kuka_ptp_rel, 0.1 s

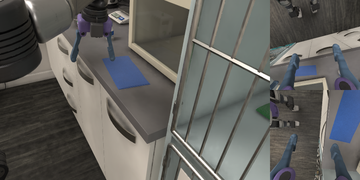R joints 94 36 -88 84 -80 91 -29, 543 -184 1031, -6 13 -99, 98 -21 -8, 100. L joints 95 26 -81 103 97 -100 78, 438 81 1076, 0 0 -100, 0 100 0, 100. Torso joints 258. Camera 350 -750 1322, 43 70 -57, 87 -49 5

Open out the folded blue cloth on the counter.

R: PTP_REL {A1 1.43, A2 -0.84, A3 -1.20, A4 -0.42, A5 -0.38, A6 0.48, A7 -0.56}
